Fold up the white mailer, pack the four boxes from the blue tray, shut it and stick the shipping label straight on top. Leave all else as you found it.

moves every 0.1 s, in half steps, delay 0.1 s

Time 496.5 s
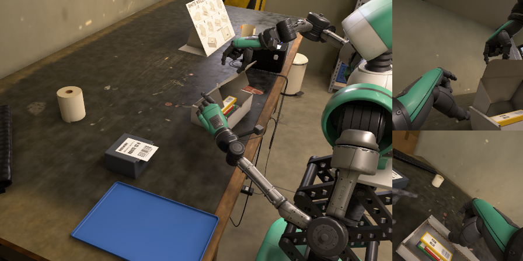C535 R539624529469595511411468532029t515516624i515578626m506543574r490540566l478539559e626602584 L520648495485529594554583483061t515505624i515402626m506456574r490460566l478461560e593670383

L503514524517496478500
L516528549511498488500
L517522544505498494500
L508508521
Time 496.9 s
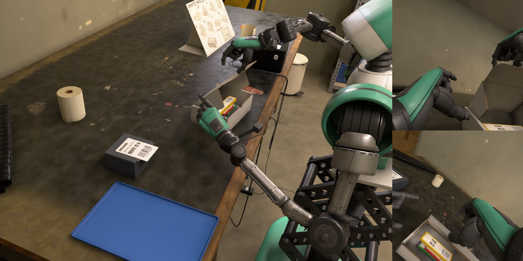C535 R539624529469595511411468532029t515516624i515578626m506543574r490540566l478539559e626602584 L521651500486519597567574496061t515505624i515402626m506456574r490460566l478461560e598677391

hold
Rt499498500
hold
hold
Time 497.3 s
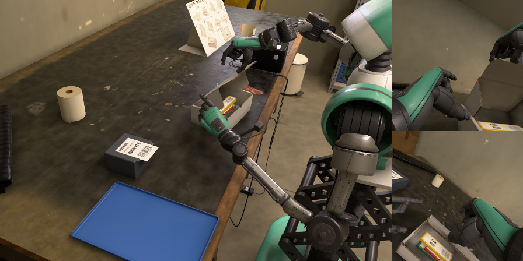C535 R539624529469595511411468532029t515516624i515578626m506543574r490540566l478539559e626602584 L522652503485518597568573497061t515505624i515402626m506456574r490460566l478461560e599678393

L509504526500504500500
L514506550500508500500
L517510556500510500500
Rt500498499 L515514546499508501500
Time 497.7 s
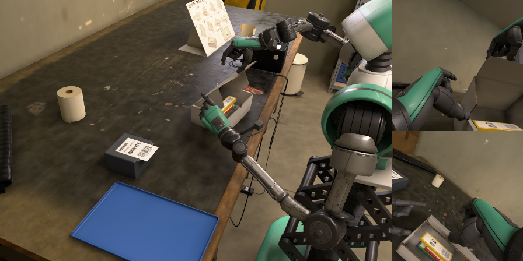C535 R539624529469595511411468532029t515516624i515578626m506543574r490540566l478539559e626602584 L524652508488518598568573495061t515505624i515402626m506456574r490460566l478461560e597679396

L509520526
L502524507500502500500
Rt500498500 L500520500
Lt496505499
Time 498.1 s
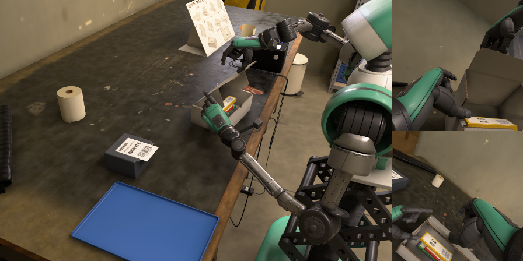C535 R539624529469595511411467532029t515516623i515578626m506543574r490540566l478539559e626602584 L526656514492518598567574492057t518501625i515402626m506456574r490460566l478461560e597681401

L500510503t494508499
Rt500498501 Lt493510498
R503504500500502500500 Lt492510497
R518520497502508504500 Lt491510497
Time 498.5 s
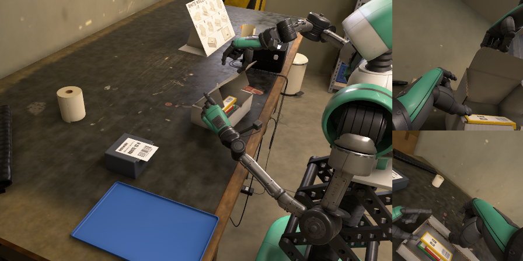C535 R540624528469595511411468532030t515516624i515578626m506543574r490540566l478539559e626602584 L526656514493519598568573491056t520500626i515402626m506456574r490460566l478461560e597681401

R534538492503512505500t501498501 L499510504t490512496
R535550491505510510500 Lt489514496
R528556490505506512500 Lt489514496
R511564497 Lt488515495
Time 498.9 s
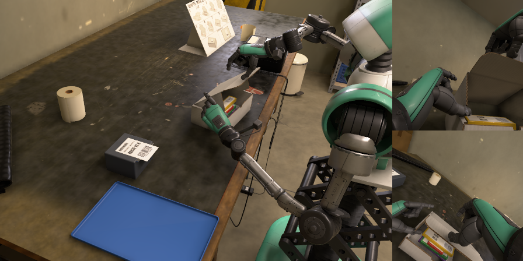C535 R545630527466593515415463537028t516518625i515578626m506543574r490540566l478539559e626605584 L526656514493519598568573491056t519499626i515402626m506456574r490460566l478461560e596681401

R495568503t499494500e500526503 Lt489514495
R477564514t498494500e502522504 Lt489514494
R464554522t498493500 Lt489515494
R460542526 Lt489516494
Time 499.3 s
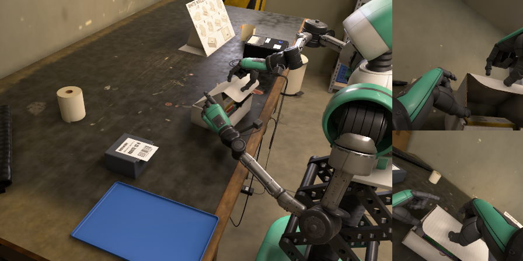C535 R545642527463591516416459537028t516517624i515578626m506543574r490540566l478539559e626610585 L526656514493519598568573491057t517501625i515402626m506456574r490460566l478461560e596681401

R460528526 Lt488518493
R473516519 Lt488519493
Rt499502500
Rt499504500 Lt489520493
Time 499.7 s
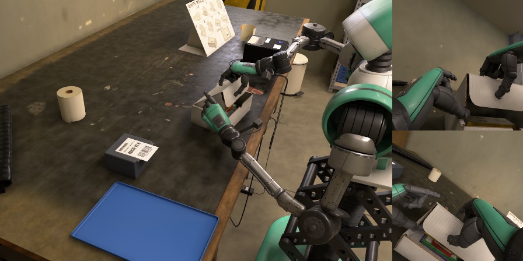C535 R539648531463592516416460537036t515510624i515578626m506543573r490540566l478539559e626613585 L526655514492518598568573492057t515501625i515402626m506456574r490460566l478461560e596681401

Rt499505500 Lt489518493
Rt499501500i500499500 Lt489516493
Ri500493500 Lt489514494
Rt500501500i500491500 Lt490514494
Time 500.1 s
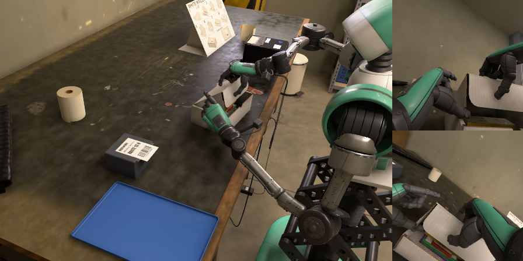C535 R539648531463592516416460537035t515510624i515577626m506544574r490540566l478539559e626613585 L526655514492518598568573492059t515502625i515402626m506456574r490460566l478461560e596681401

Rt500509500i501493499m500500499r500500499l501500499 Lt490513494
Rm500500498r500500498l501500498 Lt490513494
Lt488514494
Rm500499498r500500498
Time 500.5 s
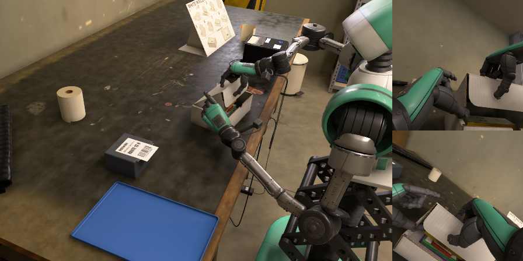C535 R539648531463592516416460537030t515512625i516569625m506544573r490540565l479539559e626613585 L526656514492518598568573492056t515500625i515402626m506456574r490460566l478461560e596681401

R496504504m500499498l500500499
Rr500501499 Lt489515494
Lt491515494
Lt493515494
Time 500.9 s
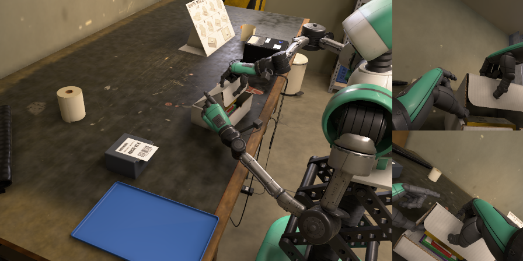C535 R539648531463592516416460537029t516512625i516569625m506544571r490540563l479539557e626613585 L526656514492518598568573491056t514500625i515402626m506456574r490460566l478461560e596681401

Lt496516495
hold
Lt498516495
hold
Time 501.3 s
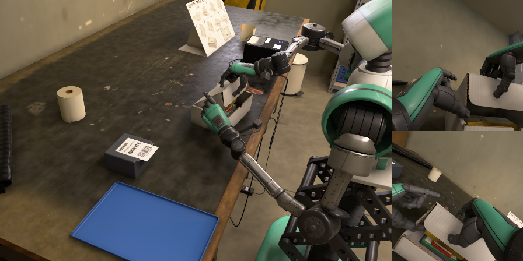C535 R539648531463592516416460537029t516512625i516569625m506544571r490541563l479539557e626613585 L526656514492519598568573491057t516501625i515402626m506456574r490460566l478461560e596681401

Lt494514495
Lt495514495
Lt493514495
Lt497514496
Lt493513496
Lt494513496
Lt492512496
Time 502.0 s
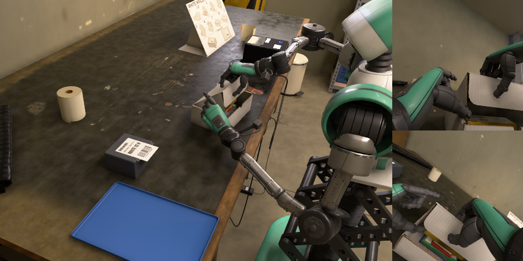C535 R539648531463592516416460537029t516513625i516569625m506544571r490541563l479539557e626613585 L526656514492518598568573492060t518503624i515402626m506456574r490460566l478461560e596681401

hold
hold
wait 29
R495500503 L500506500
R493498505500500500500 L503502497
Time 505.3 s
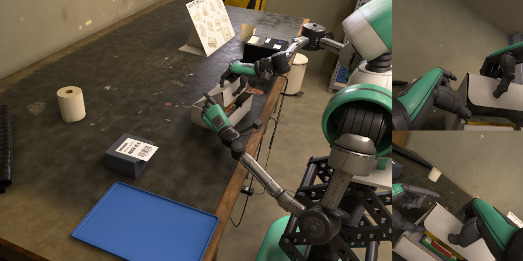C535 R539648531463592516416460537029t516513625i516569625m506544571r490541563l479539557e626613585 L526656514492518598568573492060t518503624i515402626m506456574r490460566l478461560e596681401

R495496503 L504500490
L504498480t499511496
R496500502500500500500 L501494466t495509496
R499502501t500511499i500496499 L494490452
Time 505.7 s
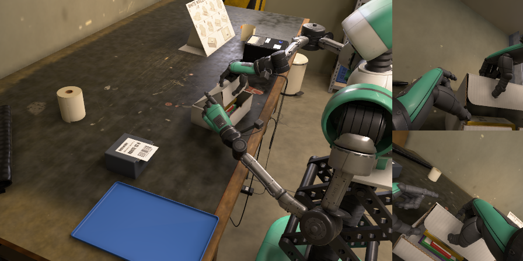C535 R538648532464592516416460537028t516513625i516569625m506544570r490541563l479539557e626613585 L527655513492519598568573492064t517508623i515402626m506456574r490460566l478461560e597681399

R501508499501500501500 L484482437t492506497
R505514497503500505500 L475476429497502503500
R507520495503500505500t498508499i500497500 L477480453486510506500t494503498
R510522495503500505500i500496500 L487486491477518511500t502494503
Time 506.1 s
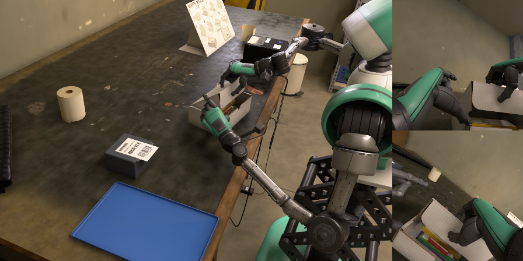C535 R538648531463591517416460537023t518517624i516566624m506544570r490541563l479539557e626613585 L525652503492518598567573492070t514514620i515402626m506456574r490460566l478461560e598677391

R508524497505500507500 L491490510471520514500t506491505
R508526497505500507500e499506499 L491494513470520516500t505491504
R508528497503500505500 L492494512470520516500
R507528498504500504500 L492492512471520514500t498497501e424410478
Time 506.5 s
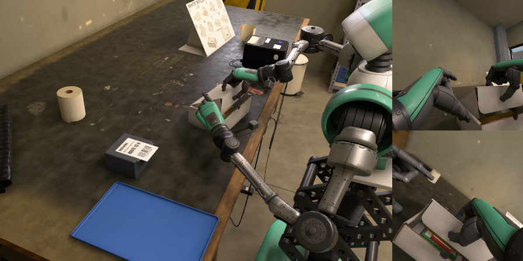C535 R541652530458588519419453535022t517518624i516567625m506543570r490541563l479539557e626615585 L522650500502537593557576468064t516508624i515402626m506456574r490460566l478461560e581662380

R506528500504502504500 L492492512470518513500t499499500e430410486
R503526500503502505500 L489494509471516514500e443424495
R501518499 L493498505482512508500
R500510500 L497498500493504502500
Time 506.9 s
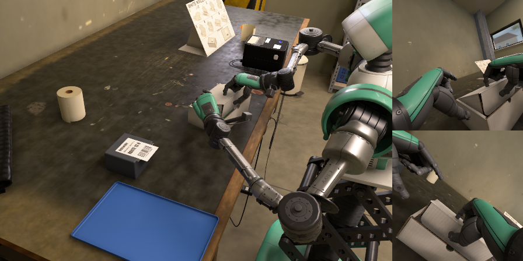C535 R542657529454586522421449535023t516518624i516568625m506543570r490541563l479539557e625618584 L521649503510557582543572445061t515504624i515402626m506456574r490460566l478461560e566645377

hold
hold
Rt501506499
R499500501497500495500t500504499i500496499 L499500504495504503500
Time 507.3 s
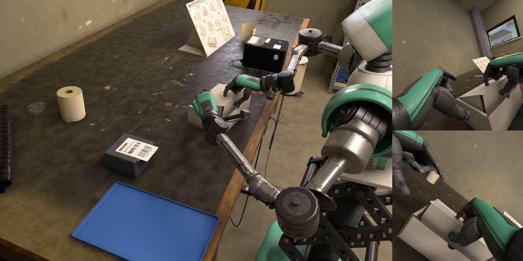C535 R542658529453585522422448534023t516518624i515568625m506543570r490541563l479539557e625618584 L521649502511559580541570442061t515505624i515402626m506456574r490460566l478461560e565642377

R500494500492502485500t500501500i500499500 L493498507485512508500
R501490499487504478500t499500500i500501500 L489494509475518513500
R507494495486502474500t499500500i500501500 L488492511471520514500
R511502494486500471500t500500499i500501500 L488492511470520516500
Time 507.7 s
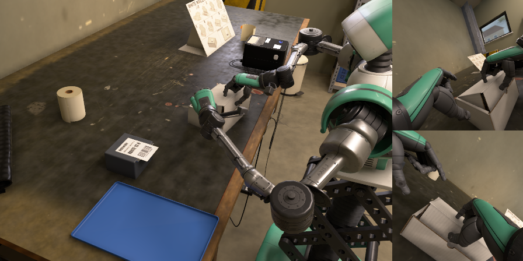C535 R543657529462590519418457538027t516515625i515570625m506543570r490541563l479539557e625617584 L520649503513568572532566432061t515505624i515402626m506456574r490460566l478461560e561639379

R515510492487498472500t500498500i500500499e499490499 L489494509470518516500
R516516491489498477500t500493500i500507500m500500501r500500501l500500501 L491494510470518516500
R516520491492500482500i501510499m500500502r500500502l500500502 L491494510470520516500
R516526491495500488500t500497500i501509500m500500503 L489494512471520514500
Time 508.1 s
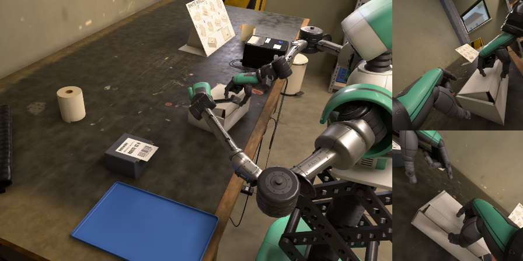C535 R546658527478597510412475541030t516514624i515575625m506543570r490541563l479539557e625616584 L518649505514582556516554417061t515505624i515402626m506456574r490460566l478461560e553635387

R512528492i501506500r500500502 L489494512471520514500
R508528494m500500502 L492494512470520516500
R505526497i501500500r500499501 L492494512470520516500
R503520497i501498500l501500501 L494494510474518511500
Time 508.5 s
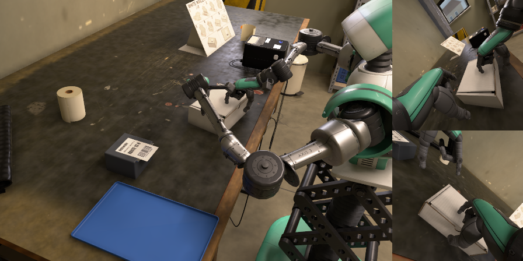C535 R549664525485599508411483542040t516510624i515588625m506543574r490541565l478539559e624618584 L515648507510594532495532406061t515505624i515402626m506456574r490460566l478461560e546633398

R501510499i501496500 L496496507486510506500
Ri501494500 L499500501
Ri501493501
Ri501492501
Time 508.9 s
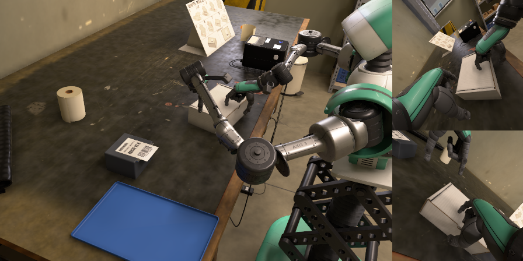C535 R549666525484598508411482542041t516510624i515589625m506543574r490540566l479539560e624619584 L514648508507598520486520403061t515505624i515402626m506456574r490460566l478461560e543630405

Ri501491501
R500506500499500499500i501490500 Lt500502500i502498499m499500508
Ri501489500 Lt500504499i505495499m499491529
Ri501489500 Lt500506499i507493499m499463546
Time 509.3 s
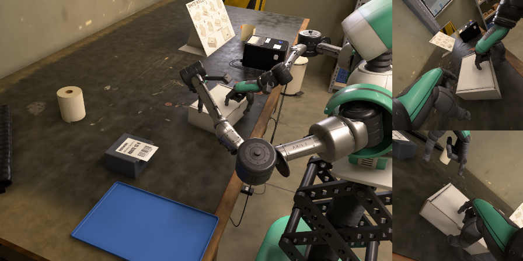C535 R549666525483598507411482542040t516510624i515587625m506543574r490540566l479539560e625619584 L514648508507598520486521403062t515506624i516401625m506457579r490460566l478461560e543630405

Ri501488500 Lt500506499i506494499m501441540
Lm501455521
Ri501487500 Lm501474503
Lm500489499
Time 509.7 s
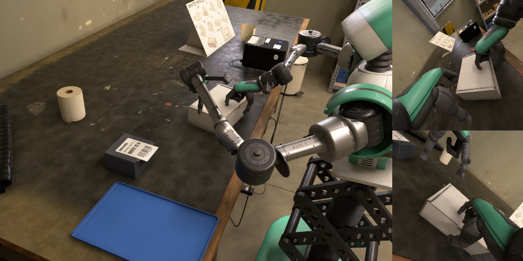C535 R549666525483598507411481542039t515510624i515586625m506543574r490540566l479539560e625620584 L514648508507598520486521403096t515512623i523394624m506403626r490460566l478461560e543630405

Ri502487500
R504492501 L497500492501494501500t500496501i500505501m500506500e505492483
R504456504500498497500 L493500469507482504500t500490501i500510501m500512500
R503428521500492497500i500495500 L490498448512472508500t500487501i500512501m500512500
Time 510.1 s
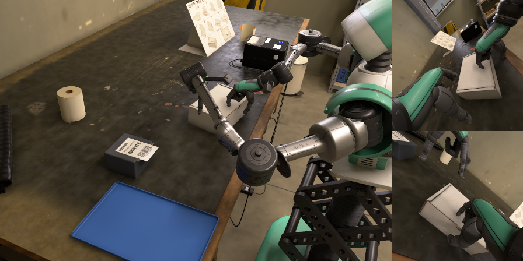C535 R549664525484598507411482542034t515510624i516575625m506543574r490540566l479539560e625619584 L514648507505598521489522403096t515510624i523397625m506400625r490460566l478461560e544630404

R503438554500478494500i499507500e563466537 L489498440513468509500t500487500i500512500m500512500
R504460586500468494500i499509500e596478548 L488498441513468509500t500488500i500512500m500512500
R505474603498464496500i499508500e609490543 L488500447512468508500t500487500i500512500m500512500
R503478605498464496500 L487498448512468508500t500486500i501512500m500512500
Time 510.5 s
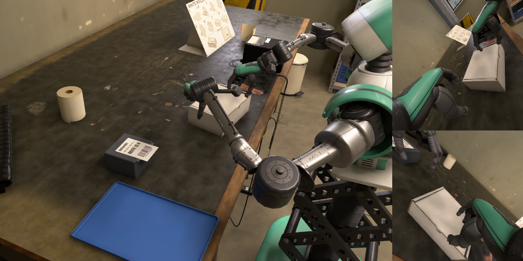C535 R550653538486599505404486526036t515510624i515580625m506543574r490540566l479539560e637613590 L510648494493595531510531406064t515493624i523414625m506416625r490460566l478461560e551628386

R503480602498464496500 L487500443513466509500t500488500i501512500m500512500
R503480599500464494500 L488502441513466509500t500490500i500512500m500510500
R503478599500462494500 L487500443513468509500t500492500i500505500m500505500
R501482586500468497500 L487500446512468508500t500498500i500504500m500503500
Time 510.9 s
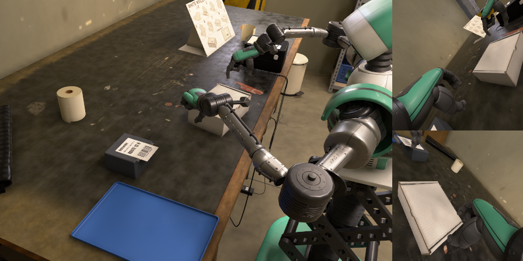C535 R551649560490600501400490499037t515510624i515583625m506543574r490540566l479539560e655613595 L507647483478591536531541414035t515479624i524429626m506430625r490460566l478461560e563620372

R502490549499482499500 L487500446512468508500t500497500m500501500
L487500446513468509500t500498499i500504499m500503499
L488500444513468509500t499500500i500501500m501500500
L490502445512468508500t500499500
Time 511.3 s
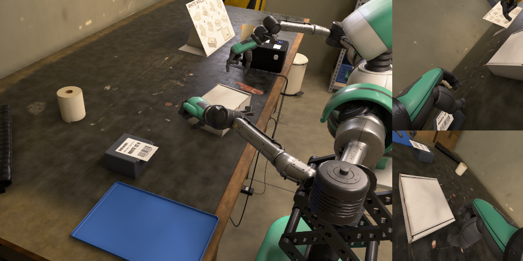C535 R551647569491600498401491488037t515510624i515583625m506543574r490540566l479539560e659613596 L503647471464585537547552428029t515475624i524432625m506432625r490460566l478461560e574611363

L488500447513468506500
L486498447515466508500t500499500m500499500
L486498447513466509500
L486500447513466509500
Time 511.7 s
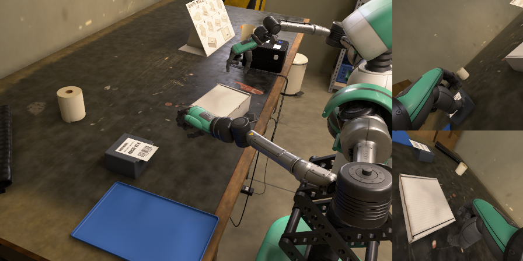C535 R551647569491600499401491488037t515510624i515583625m506543574r490540566l479539560e659613596 L500647459450579535559561447029t515475624i524431625m507431625r490460566l478461560e583607359

L486500447513466509500
R500500500 L482508452513470509500
L472530462512474508500
L462554480507480507500
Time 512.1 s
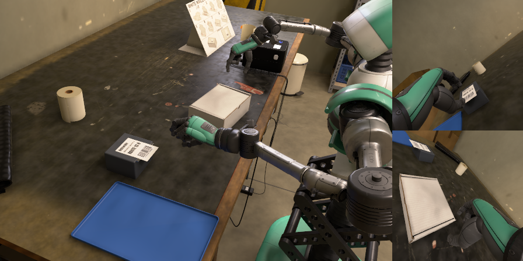C535 R551647568491600499401491488037t515510624i515583625m506543574r490540566l479539560e659613596 L496648448438573529565569467029t515475624i524431625m507431625r490460566l478461560e588608357

L456570501503490503500
L461566511
L479538508
hold
